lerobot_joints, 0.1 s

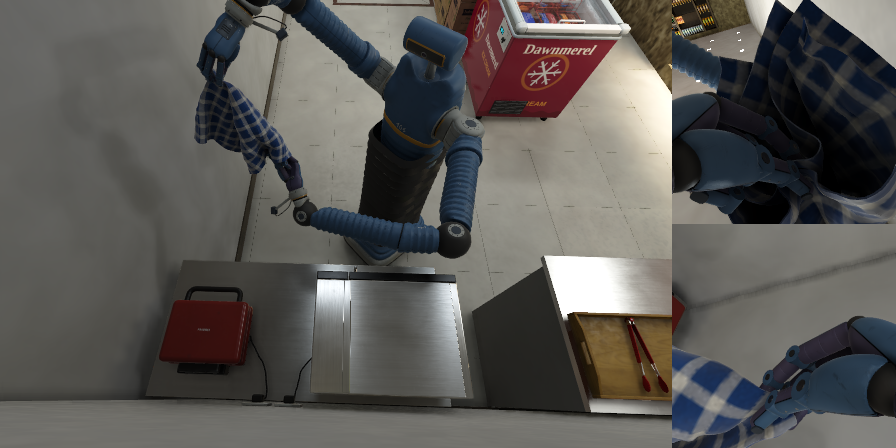R joints 140 23 -99 69 -89 78 -170, 781 -116 1719, 35 -33 -88, 86 48 16, 0, tips 15 28 144, 25 43 143, 5 44 144, -10 42 138. L joints 99 37 -99 95 -127 -59 98, 736 -25 1485, 28 -46 84, 71 69 14, 0, tips 15 -36 144, 23 -50 141, 2 -44 141, -10 -35 58. Torso joints 461. Camera 1007 640 2267, -30 -37 -88, -77 64 0
{"right_j1.pos": 139.6, "right_j2.pos": 23.4, "right_j3.pos": -98.8, "right_j4.pos": 69.3, "right_j5.pos": -88.8, "right_j6.pos": 78.2, "right_j7.pos": -169.7, "right_grip.pos": 0, "right_thumb_x.pos": 14.8, "right_thumb_y.pos": 27.9, "right_thumb_z.pos": 144.3, "right_index_x.pos": 24.9, "right_index_y.pos": 43.2, "right_index_z.pos": 143.2, "right_middle_x.pos": 4.7, "right_middle_y.pos": 43.5, "right_middle_z.pos": 143.5, "right_ring_x.pos": -10.5, "right_ring_y.pos": 41.9, "right_ring_z.pos": 137.8, "left_j1.pos": 99.2, "left_j2.pos": 37.0, "left_j3.pos": -98.9, "left_j4.pos": 95.4, "left_j5.pos": -126.8, "left_j6.pos": -59.4, "left_j7.pos": 97.8, "left_grip.pos": 0, "left_thumb_x.pos": 15.1, "left_thumb_y.pos": -36.4, "left_thumb_z.pos": 144.0, "left_index_x.pos": 22.9, "left_index_y.pos": -49.9, "left_index_z.pos": 141.0, "left_middle_x.pos": 2.4, "left_middle_y.pos": -43.8, "left_middle_z.pos": 141.1, "left_ring_x.pos": -9.5, "left_ring_y.pos": -35.3, "left_ring_z.pos": 58.0, "t1.pos": 460.7}

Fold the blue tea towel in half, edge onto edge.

{"right_j1.pos": 139.2, "right_j2.pos": 22.5, "right_j3.pos": -98.7, "right_j4.pos": 67.8, "right_j5.pos": -88.7, "right_j6.pos": 78.1, "right_j7.pos": -169.6, "right_grip.pos": 0, "right_thumb_x.pos": 17.4, "right_thumb_y.pos": 62.2, "right_thumb_z.pos": 139.4, "right_index_x.pos": 17.3, "right_index_y.pos": 25.8, "right_index_z.pos": 132.7, "right_middle_x.pos": 5.1, "right_middle_y.pos": 33.1, "right_middle_z.pos": 136.7, "right_ring_x.pos": -10.4, "right_ring_y.pos": 42.1, "right_ring_z.pos": 137.1, "left_j1.pos": 100.4, "left_j2.pos": 39.5, "left_j3.pos": -98.9, "left_j4.pos": 98.6, "left_j5.pos": -125.6, "left_j6.pos": -53.5, "left_j7.pos": 94.9, "left_grip.pos": 0, "left_thumb_x.pos": 17.4, "left_thumb_y.pos": -68.0, "left_thumb_z.pos": 137.2, "left_index_x.pos": 20.3, "left_index_y.pos": -37.5, "left_index_z.pos": 135.3, "left_middle_x.pos": 5.2, "left_middle_y.pos": -30.8, "left_middle_z.pos": 133.2, "left_ring_x.pos": -9.5, "left_ring_y.pos": -35.4, "left_ring_z.pos": 58.0, "t1.pos": 460.7}
